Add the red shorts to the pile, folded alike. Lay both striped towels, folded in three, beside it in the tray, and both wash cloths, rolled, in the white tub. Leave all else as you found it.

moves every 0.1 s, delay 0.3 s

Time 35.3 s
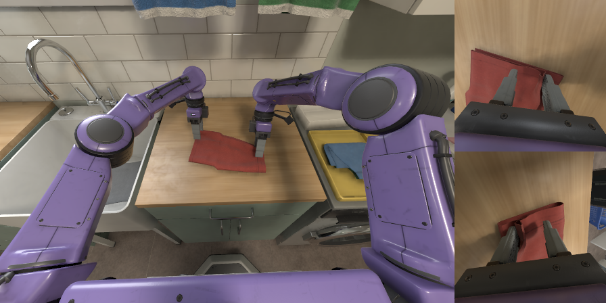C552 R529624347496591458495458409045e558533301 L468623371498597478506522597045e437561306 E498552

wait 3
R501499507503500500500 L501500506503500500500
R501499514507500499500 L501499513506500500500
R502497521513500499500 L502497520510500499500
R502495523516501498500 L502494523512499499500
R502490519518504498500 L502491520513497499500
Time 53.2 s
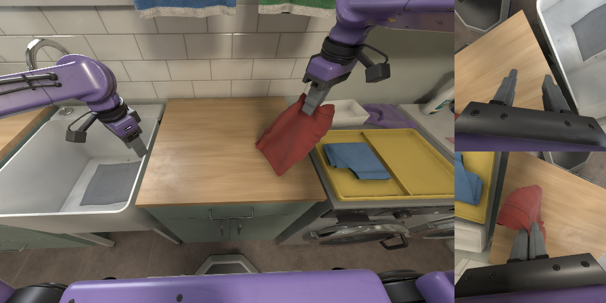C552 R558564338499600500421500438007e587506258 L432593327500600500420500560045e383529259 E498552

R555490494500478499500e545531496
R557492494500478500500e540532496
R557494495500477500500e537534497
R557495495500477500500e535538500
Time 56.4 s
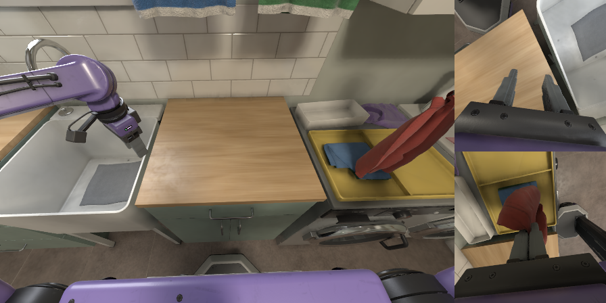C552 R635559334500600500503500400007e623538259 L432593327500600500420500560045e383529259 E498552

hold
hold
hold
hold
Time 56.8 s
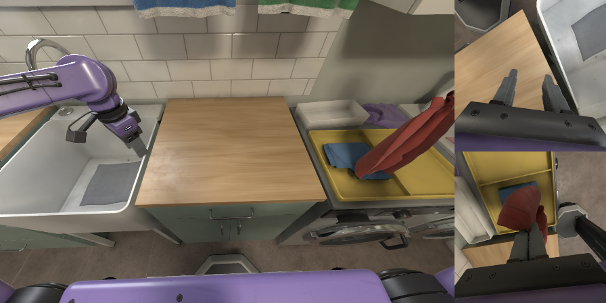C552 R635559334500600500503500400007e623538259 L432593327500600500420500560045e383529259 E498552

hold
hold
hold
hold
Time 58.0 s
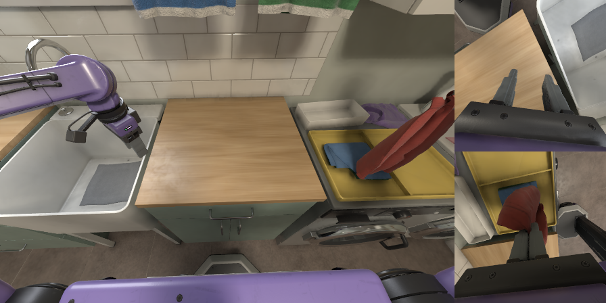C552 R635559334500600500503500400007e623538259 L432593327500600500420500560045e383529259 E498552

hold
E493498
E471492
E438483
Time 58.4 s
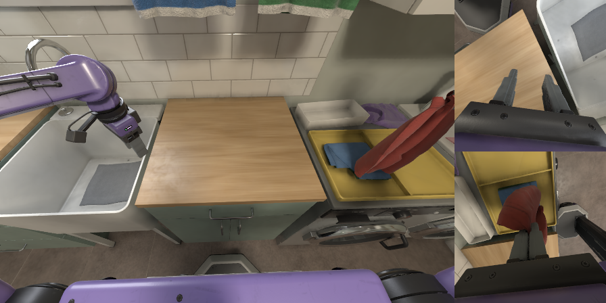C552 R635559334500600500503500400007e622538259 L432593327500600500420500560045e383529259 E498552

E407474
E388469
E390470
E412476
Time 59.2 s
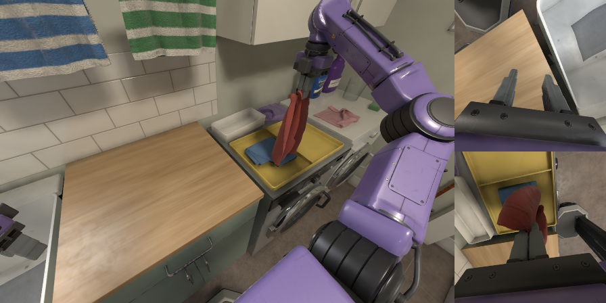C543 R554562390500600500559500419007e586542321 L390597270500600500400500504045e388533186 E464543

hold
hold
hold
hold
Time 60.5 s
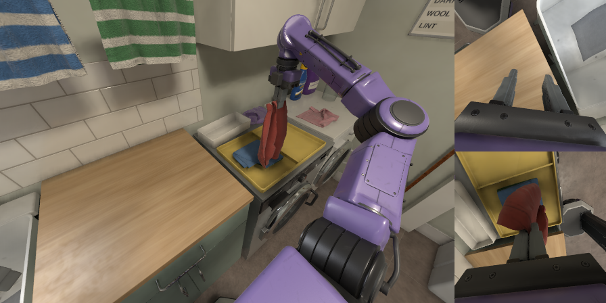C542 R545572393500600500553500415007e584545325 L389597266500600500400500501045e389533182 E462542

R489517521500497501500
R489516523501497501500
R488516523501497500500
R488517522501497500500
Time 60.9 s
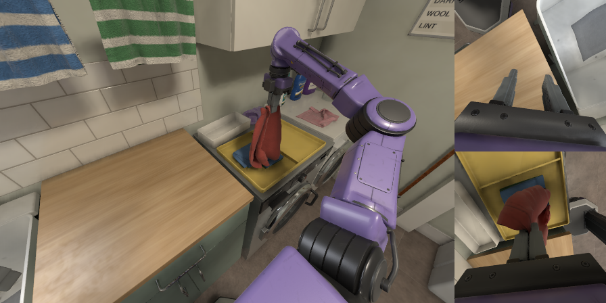C542 R541578400500600499554499416007e580546328 L389597266500600500400500501045e389533182 E462542

R488517520501497500500e480506513
R489519519501497500500
R489520518
R489521517500497500500
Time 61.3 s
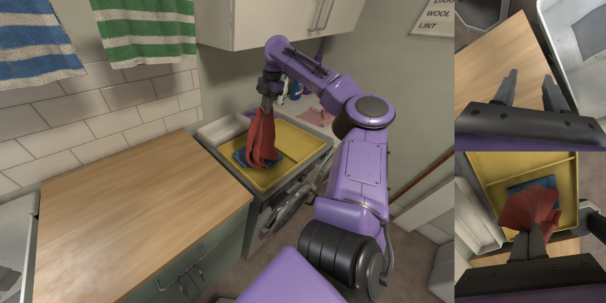C542 R538583406500600500556500417007e572546332 L389597266500600500400500501045e389533182 E462542

R489521516
R489521515500497500500
R490522515
R490523514501498500500
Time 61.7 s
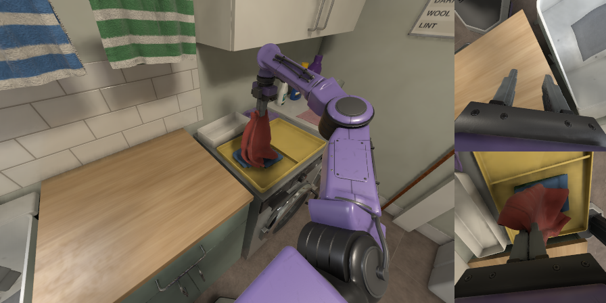C542 R534590412500600499559500419007e566549336 L389597266500600500400500501045e389533182 E462542

R490523513501498500500
R491521511501498500500
R493516509
R496510505
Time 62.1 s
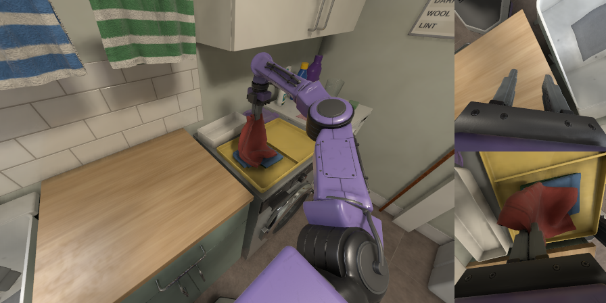C542 R531597417500600500560500420007e559552338 L389597266500600500400500501045e389533182 E462542

hold
hold
R500500500
hold
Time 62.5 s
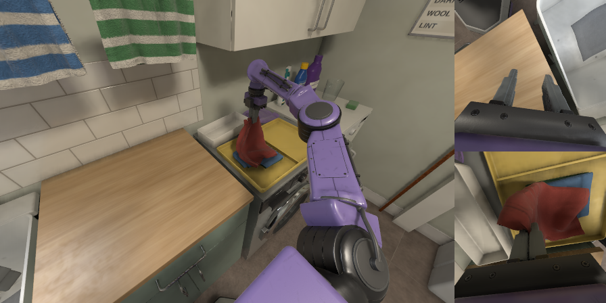C542 R529602419500600500561500421007e556553340 L389597266500600500400500501045e389533182 E462542

R500500500500499500500
hold
hold
R500499500
hold
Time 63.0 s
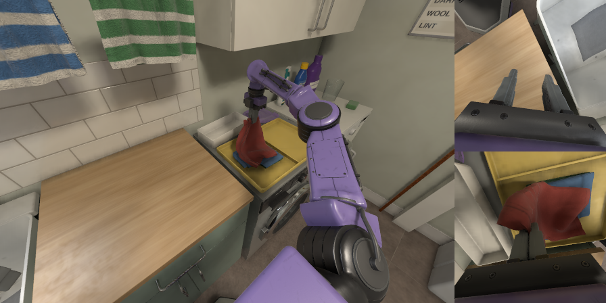C542 R529602419500600500562500421007e556554340 L389597266500600500400500501045e389533182 E462542

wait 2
R497500503502500502500
R494501507504500503500
R490502512507500506500
R487502516509500507500
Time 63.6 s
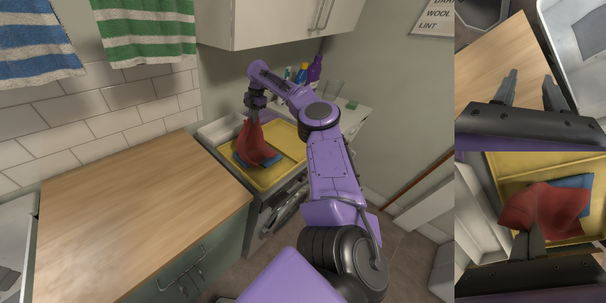C542 R529602419500600500562500422007e556554340 L389597266500600500400500501045e389533182 E462542

R485503518511500508500
R484502519512500509500
R484502520512500509500
R484502520512500509500
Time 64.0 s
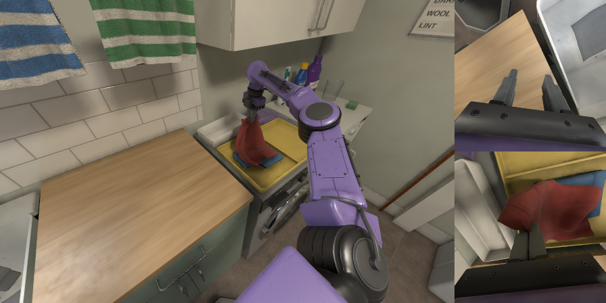C542 R525603423494600508562510422007e557554340 L389597266500600500400500501045e389533182 E462542

R484502520511500509500
R484502519511500509500
R487501517510500508500
R490501513508500506500
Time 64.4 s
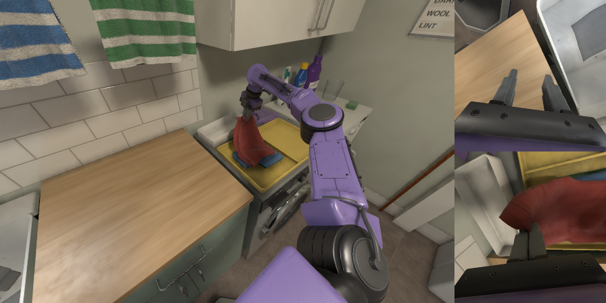C542 R519604430483596522559528425007e559555340 L389597266500600500400500501045e389533182 E462542

R494500508506500504500
hold
hold
hold
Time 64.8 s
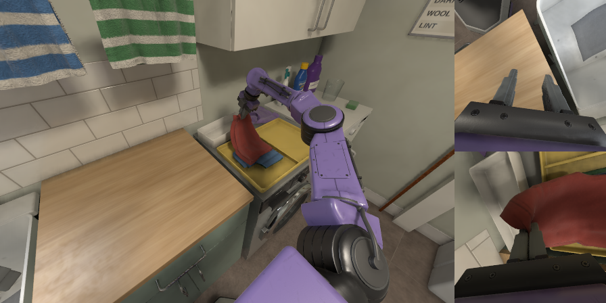C542 R515604435476592531557539428007e560556340 L389597266500600500400500501045e389533182 E462542

hold
R504499495501500501500
R508498489e525503493
R515497481502500502500e540503488
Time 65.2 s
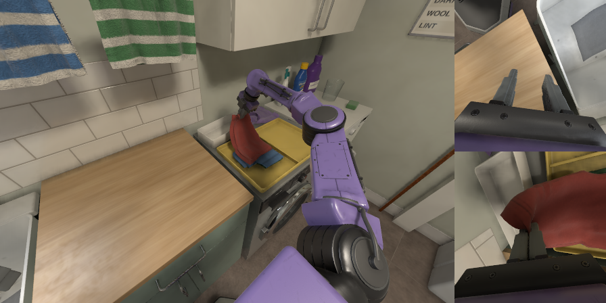C542 R515604435475591532557541428006e560556340 L389597266500600500400500501045e389533182 E462542

R519497476503500503500
R521497473504500503500
R521498471504500503500
R520498471504500503500
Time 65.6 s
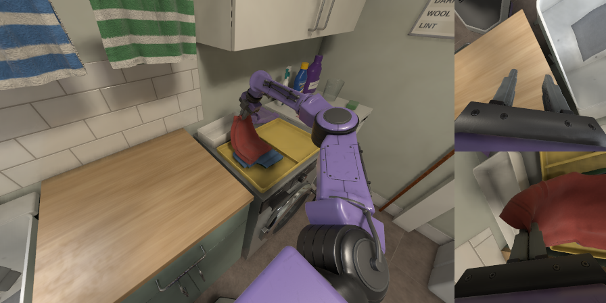C542 R519604431473590534556543429006e571557336 L389597266500600500400500501045e389533182 E462542

R520499471504500504500
R520501472504500504500
R520503472505500505500
R520506473506500505500
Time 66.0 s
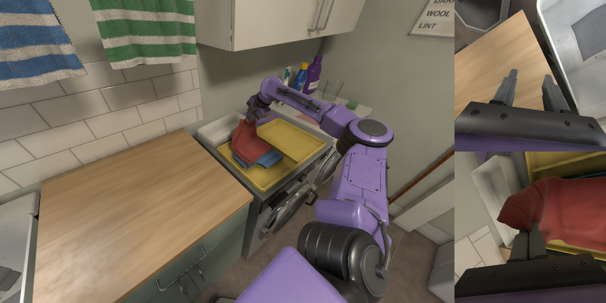C542 R526603421470587539554549431006e587563329 L389597266500600500400500501045e389533182 E462542

R520510473507500506500
R520513474507500506500
R519516475507500506500
R518517476507500506500
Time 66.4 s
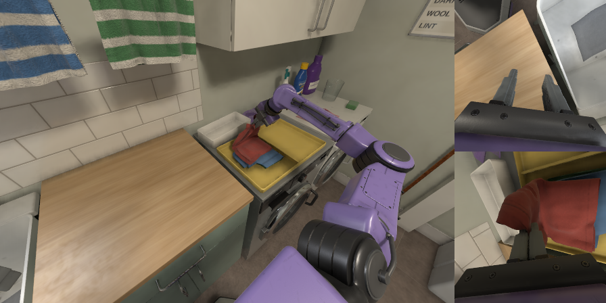C542 R533605411464582545550558436006e598576320 L389597266500600500400500501045e389533182 E462542

R517519477508500505500
R515521479508500505500
R514522481507500506500
R513525483507500506500
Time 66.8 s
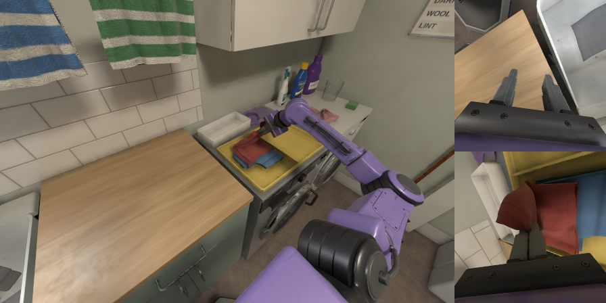C542 R539611403459575552546566441006e605591308 L389597266500600500400500501045e389533182 E462542

R512527484507499506500
R509526487506499505500
R507521490505500504500
R504513494
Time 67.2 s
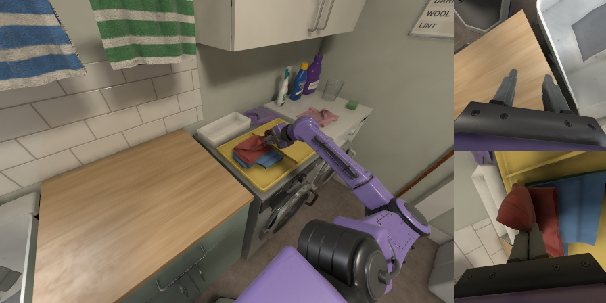C542 R544619398454567558542574447006e607602295 L389597266500600500400500501045e389533182 E462542

hold
hold
hold
hold
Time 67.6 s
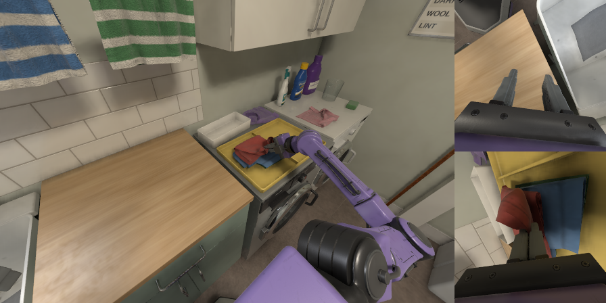C542 R545624396453564560539577449006e606608289 L389597266500600500400500501045e389533182 E462542

R501501498
R501502496
R503504494
R504506492
R504506492
R503505493
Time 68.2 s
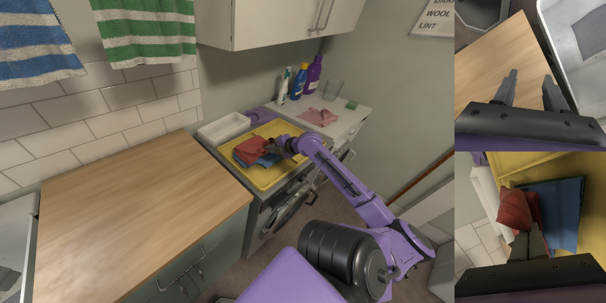C542 R545625395453564560540577449006e607608287 L389597266500600500400500501045e389533182 E462542

hold
hold
hold
hold
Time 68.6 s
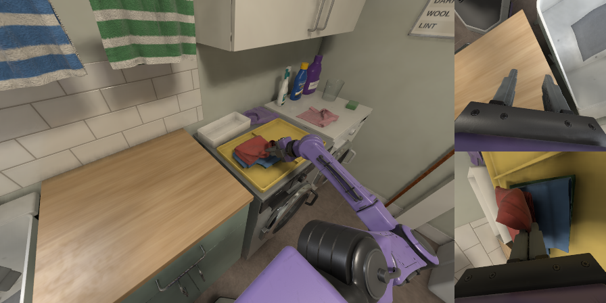C542 R547626392453564560539577449006e607609285 L389597266500600500400500501045e389533182 E462542

R500500500500500500513
hold
hold
hold
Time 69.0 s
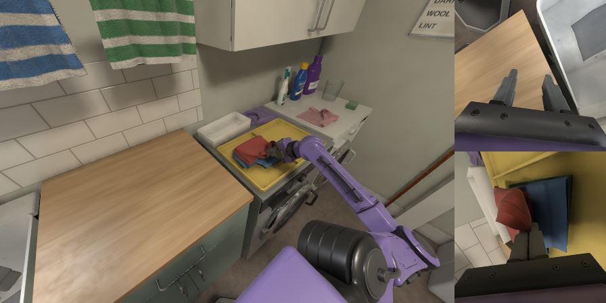C542 R547626392453564560539577449019e607609284 L389597266500600500400500501045e389533182 E462542

R500500499500500500512
R501499499
R501499498
hold
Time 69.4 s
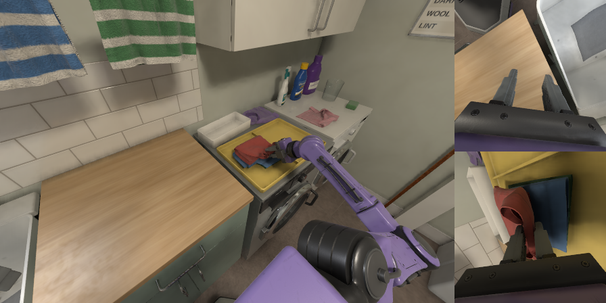C542 R547626392453564560539577449031e607609284 L389597266500600500400500501045e389533182 E462542

hold
hold
hold
R502501498
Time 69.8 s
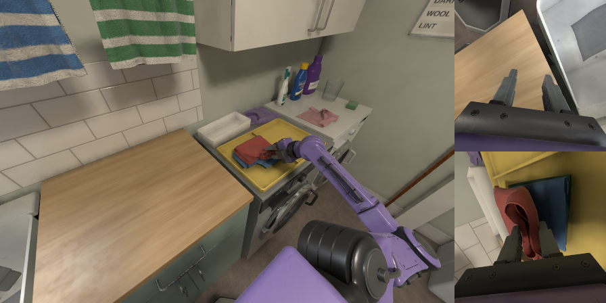C542 R547626392453564560539577449031e607609284 L389597266500600500400500501045e389533182 E462542

R505501495
R507501491
R509501488
R510501486e504498483
R511501486e505495482
R511501486e506492482
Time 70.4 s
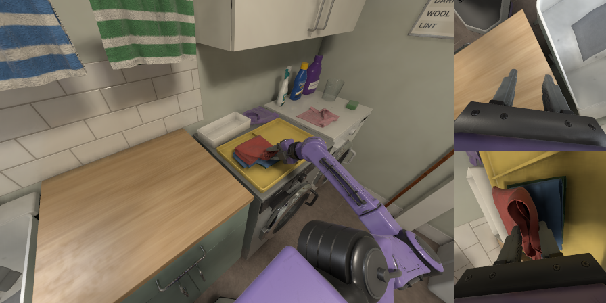C542 R549627389453564560539577449031e607610281 L389597266500600500400500501045e389533182 E462542

R511499486e506491483
R510497486e506490484
R510496487e505491484
R510493487e505490485
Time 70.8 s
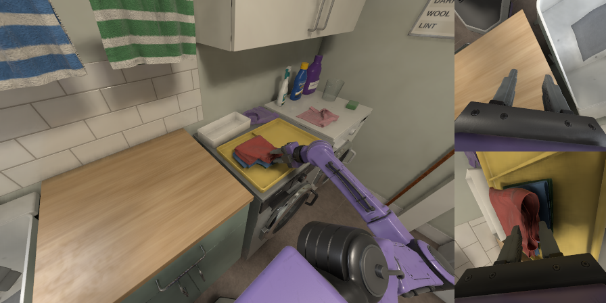C542 R553627384453564560539577449031e609608275 L389597266500600500400500501045e389533182 E462542

R510492488e505490485
R509493489e504490488
R506493491e504489491
Re503491494
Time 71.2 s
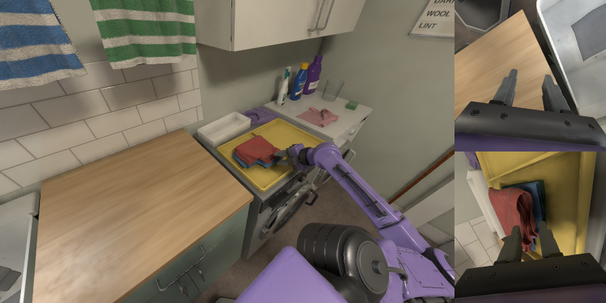C542 R556624380453564561539577449031e610605270 L389597266500600500400500501045e389533182 E462542

hold
hold
hold
R497495503498500499496
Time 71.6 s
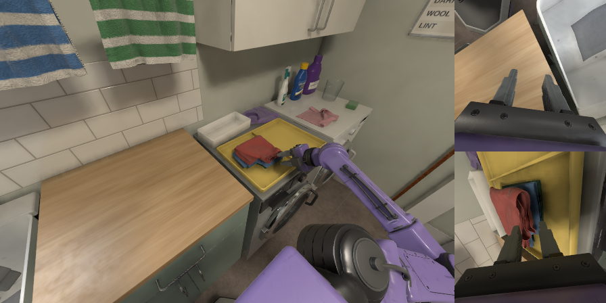C542 R558623378453564560539577449031e612602267 L389597266500600500400500501045e389533183 E462542

R494490507496500497488
R488488513494500495500
R484490518492500493496
R479496524490500492500
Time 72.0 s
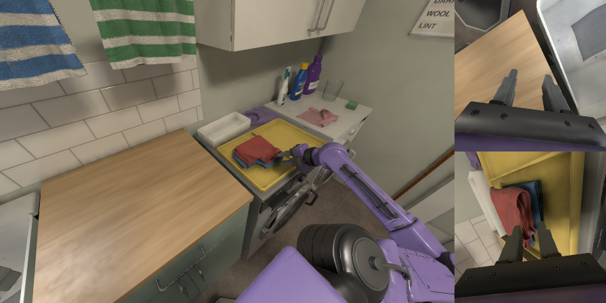C542 R556621380454567559541575447019e612600269 L389597266500600500400500501045e389533183 E462542

R477503526489500491497
R480509522489500492500
R486513516491500493500
R493515508494500495500
